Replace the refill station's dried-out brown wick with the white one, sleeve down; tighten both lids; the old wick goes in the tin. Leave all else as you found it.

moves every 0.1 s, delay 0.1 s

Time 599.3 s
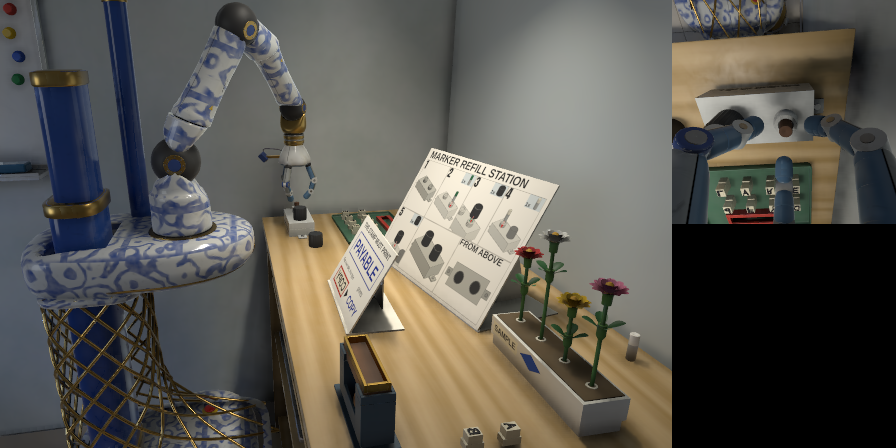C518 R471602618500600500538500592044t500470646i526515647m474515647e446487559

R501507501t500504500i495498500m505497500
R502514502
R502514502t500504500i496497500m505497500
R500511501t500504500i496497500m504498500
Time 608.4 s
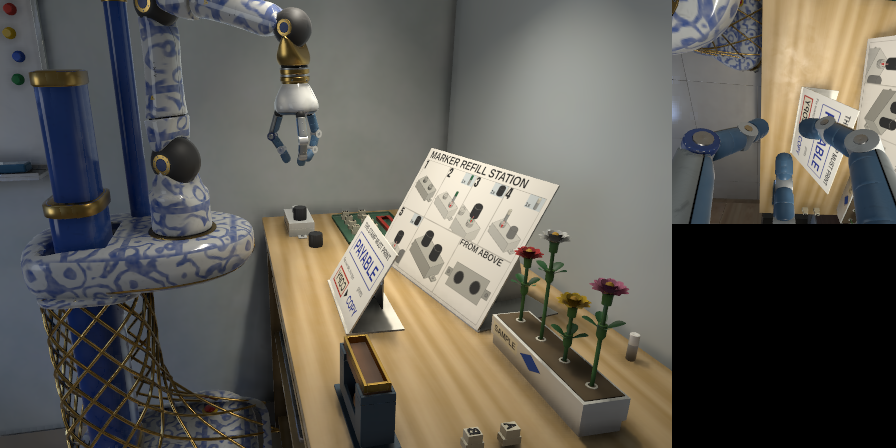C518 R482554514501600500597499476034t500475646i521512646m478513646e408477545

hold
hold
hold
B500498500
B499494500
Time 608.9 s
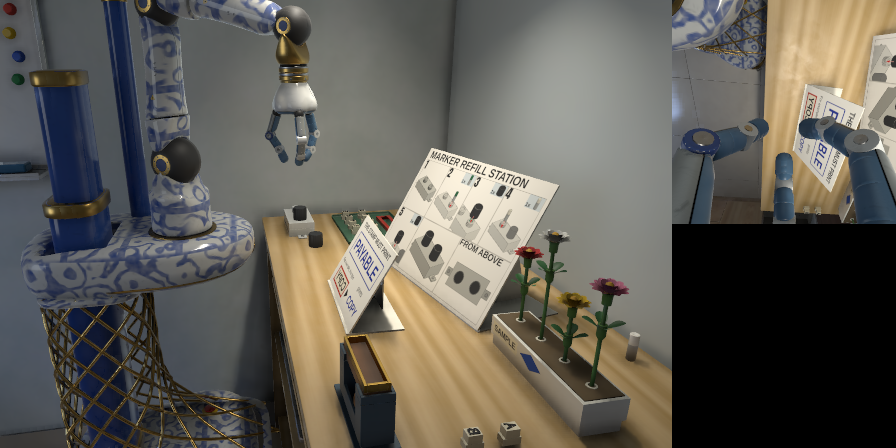C518 R482553513500600500597500477034t500475646i521512646m478513646e408477545

B499490500
B499486500
B498481500
B498477500
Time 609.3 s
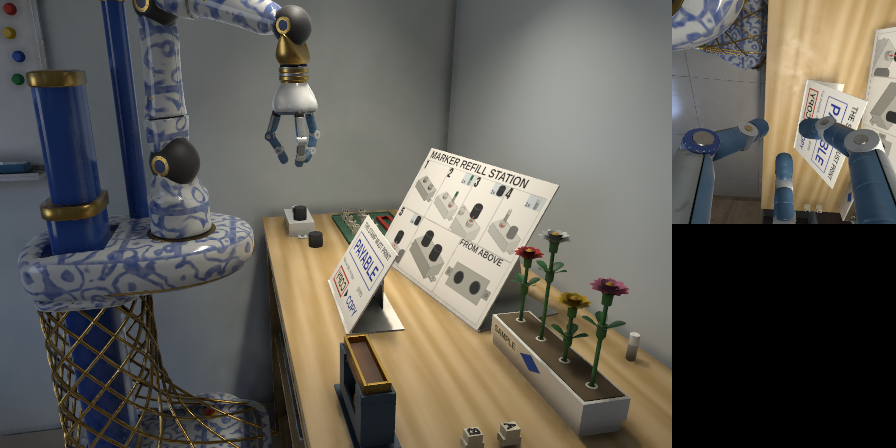C518 R483554508500600500597500477034t500475646i521512646m478513646e408477539

B497473500
B497470499
B497466499
B496463500
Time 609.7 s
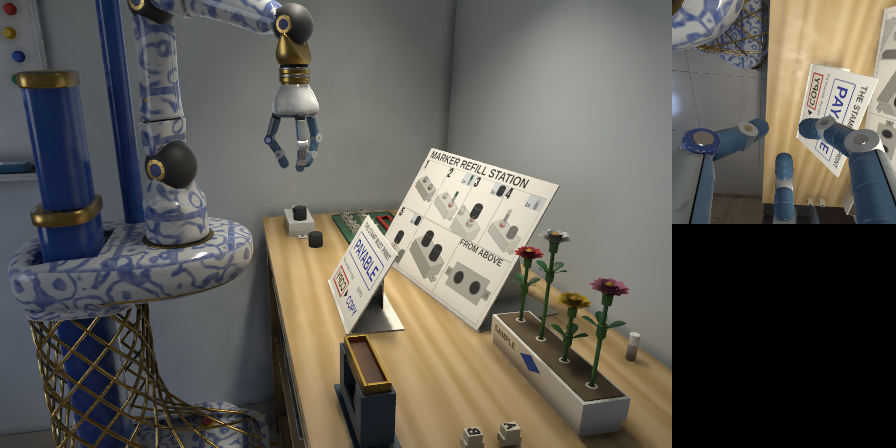C518 R484553496500600500597500477034t500475646i521512646m478513646e410477526

B496460500
B496457500
B495453500
B495451499
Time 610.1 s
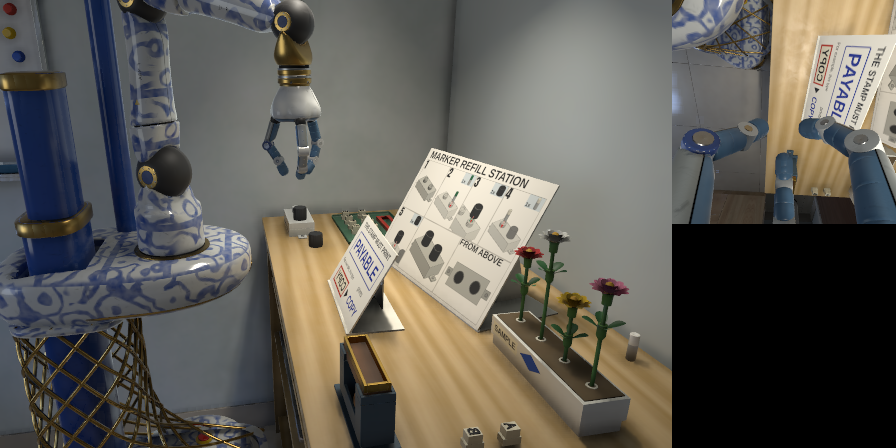C518 R486554478500600500597500477034t500475646i521512646m478513646e411477507

B495450499
B495447500
B494446500
B494445499
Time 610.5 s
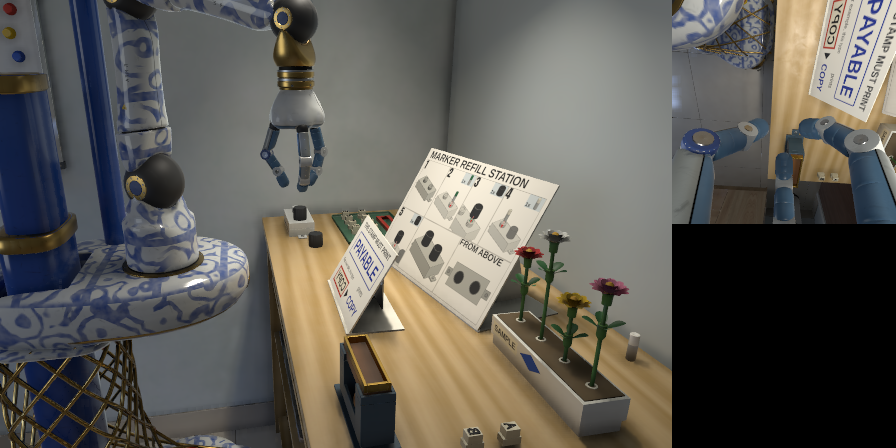C518 R488554455500600500597500477034t500475646i521512646m478513646e413477484

B495444499
B495443500
B494444500
B494443500
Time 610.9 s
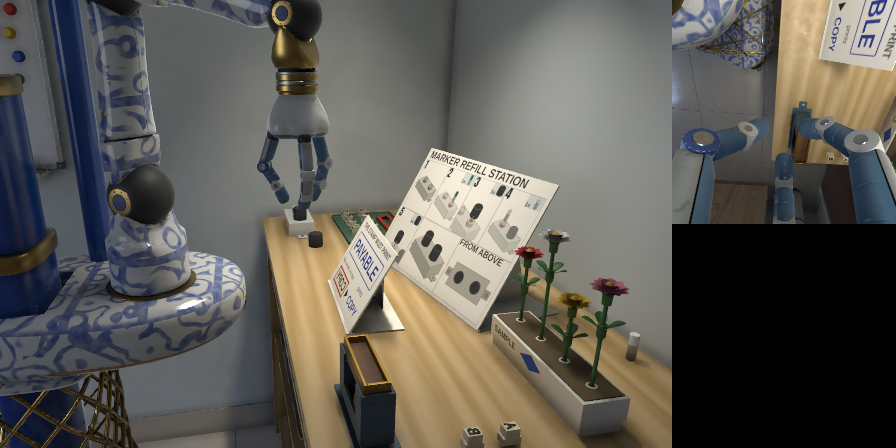C518 R490554430500600500597500476034t500475646i521512646m478513646e416477459

B494444499
B494445499
B495446500
B495447500
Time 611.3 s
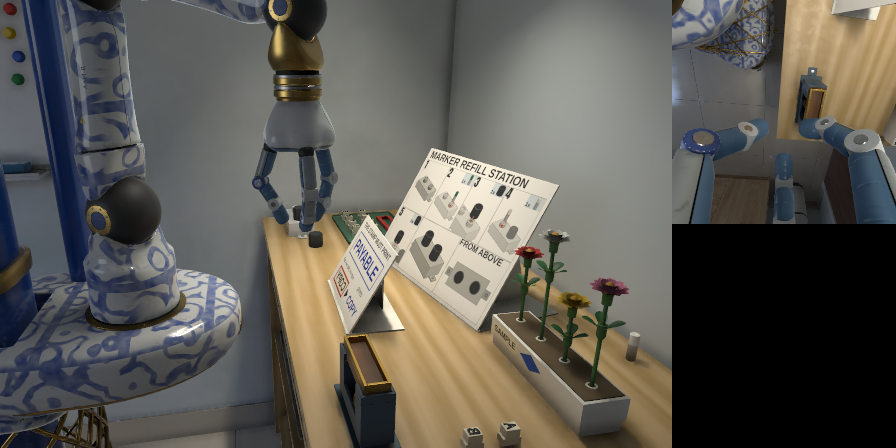C518 R492553405500600500597500476034t500475646i521512646m478513646e418477435

B495449499
B495450500
B495453500
B495456499
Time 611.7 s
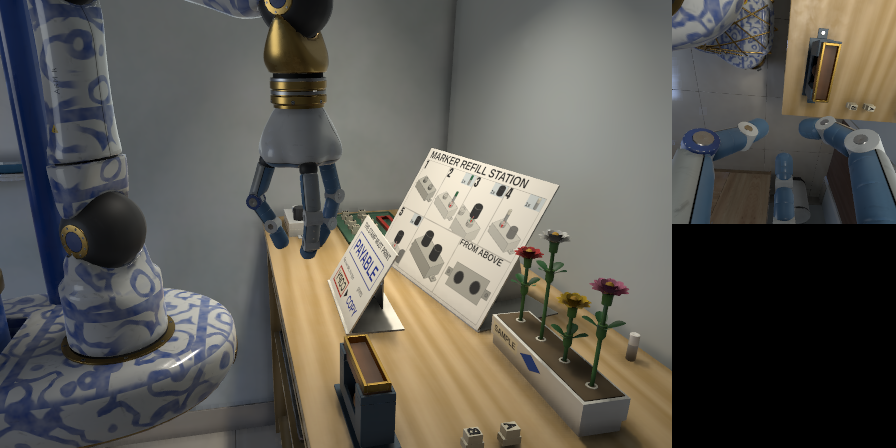C518 R494554383500600500597500476034t500475646i521512646m478513646e420477413

B496459499
B496461500
B497465500
B497468500
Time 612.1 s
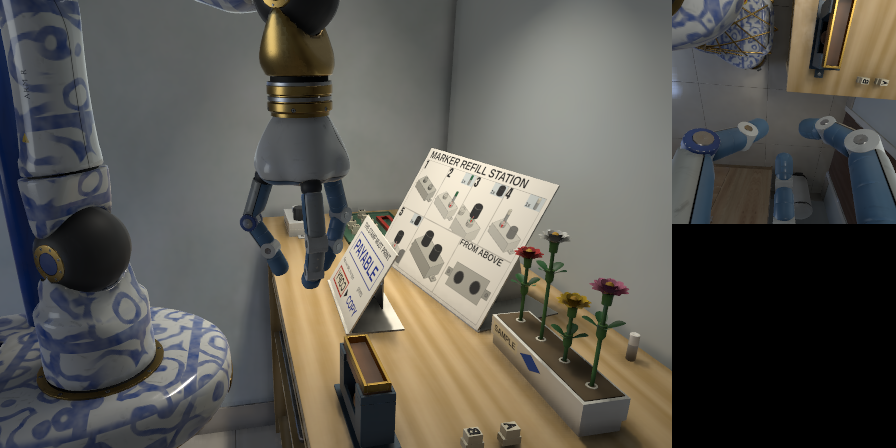C518 R495554367500600500597500476034t500475646i521512646m478513646e421477400

B497472500
B498476500
B498480500
B498484500
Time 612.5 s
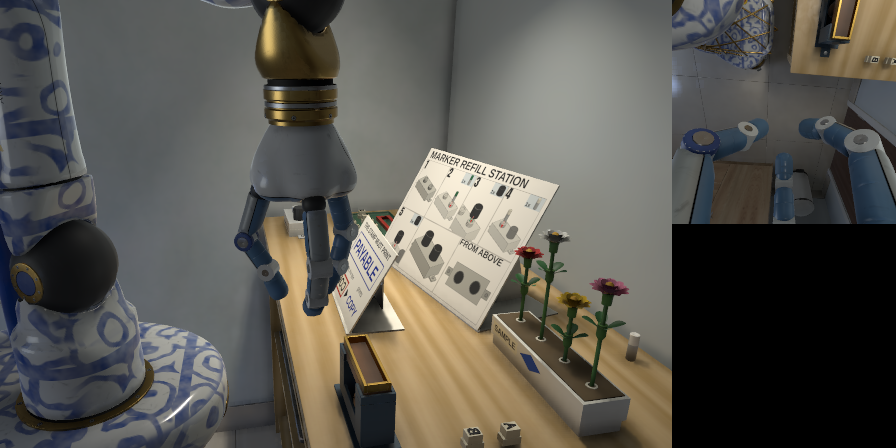C518 R496554353500600500597500476034t500475646i521512646m478513646e422477385

B499489500
B499493500
hold
hold
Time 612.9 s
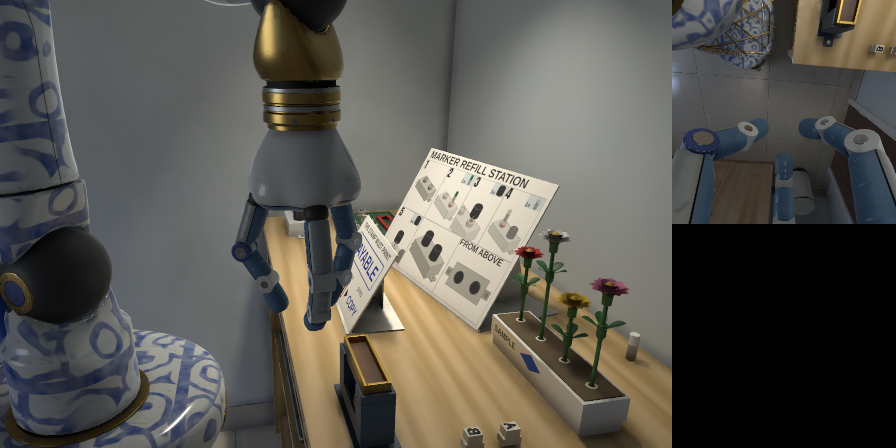C518 R496554349500600500597500476034t500475646i521512646m478513646e422477381

hold
hold
hold
B500499501
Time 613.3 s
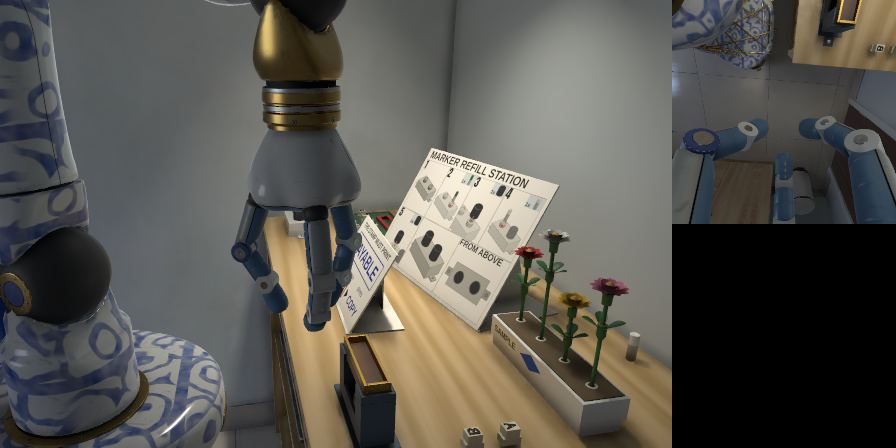C518 R496554349500600500597500476034t500475646i521512646m478513646e422477381

B500497504
B500493509
B500488515
B501484521
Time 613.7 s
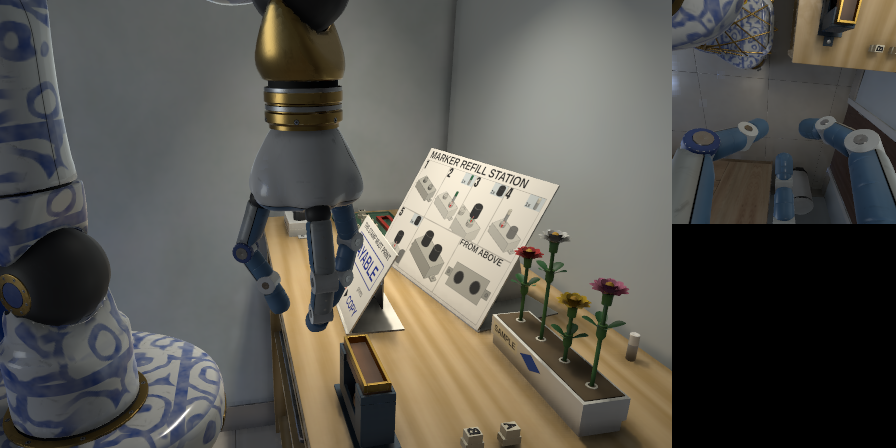C518 R497553349500600500598500478034t500475646i521512646m478513646e423477379

B501480526
B501476531
B501473535
B501469540
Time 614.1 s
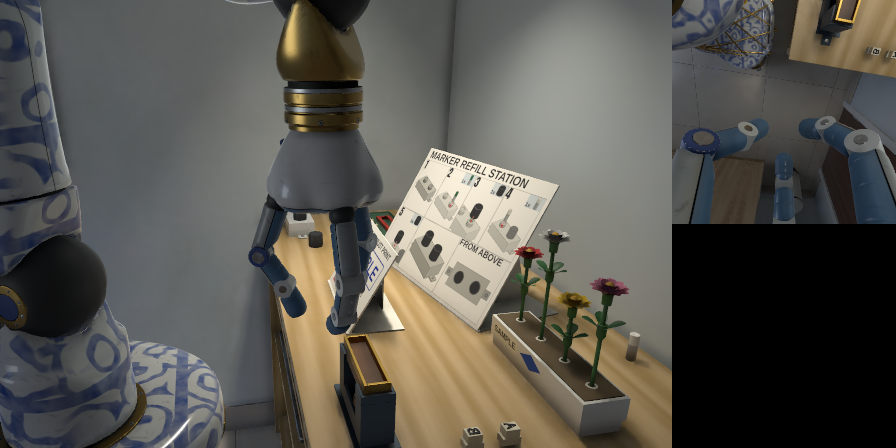C518 R502553347500600500599500486034t500475646i521512646m478513646e425477370

B501465545
B502462550
B503459554
B503456557
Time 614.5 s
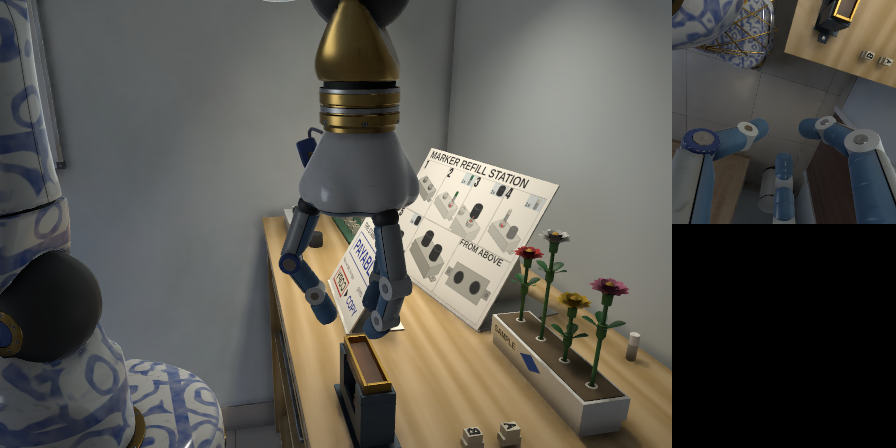C518 R509553345500600500600500500034t500475646i521512646m478513646e430477357

B503452561
B503450564
B503448568
B504446571
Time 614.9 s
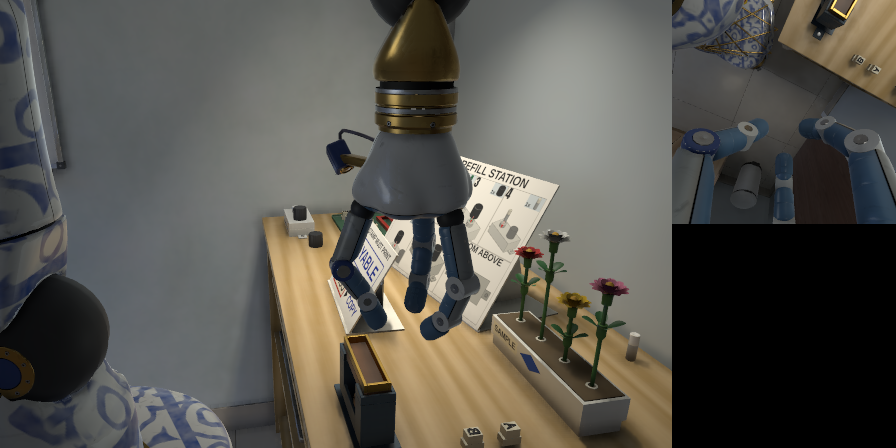C518 R520553345500600500598500519034t500475646i521512646m478513646e440477341

B504444572
B504443574
B504442575
B505440577
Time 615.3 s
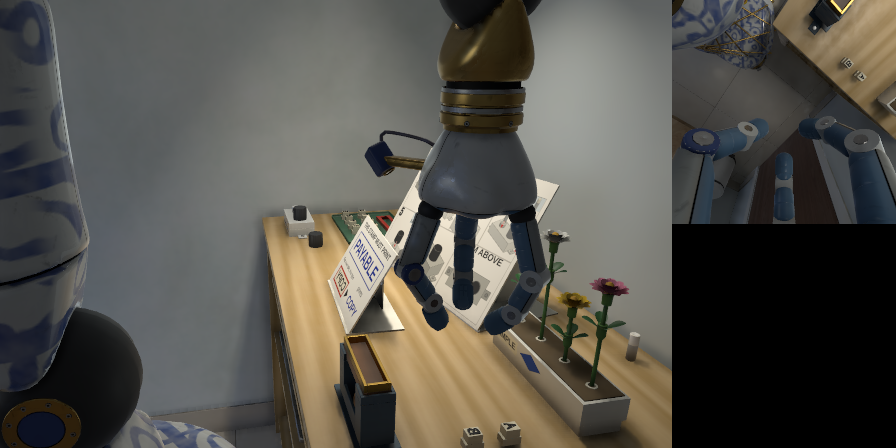C518 R532553347500600500591500541034t500475646i521512646m478513646e456477325

B505439578
B505440578
B505439580
B505440578
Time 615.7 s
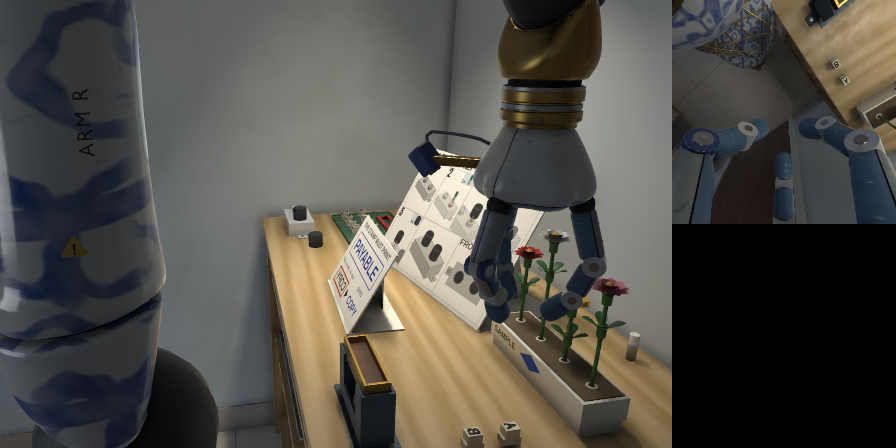C518 R544553352500600500579500561034t500475646i521512646m478513646e475477313

B504440578
B504441576
B505442575
B505444573
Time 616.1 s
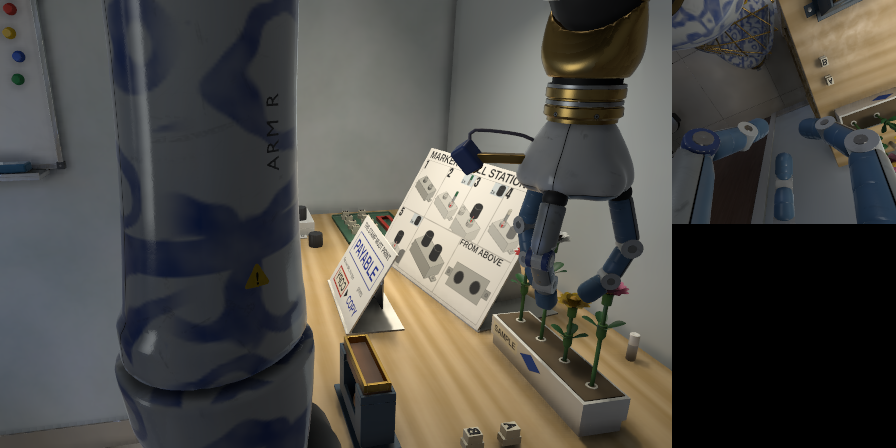C518 R555553359500600500563500578034t500475646i521512646m478513646e497477305

B504445571
B503446569
B503449566
B503451564
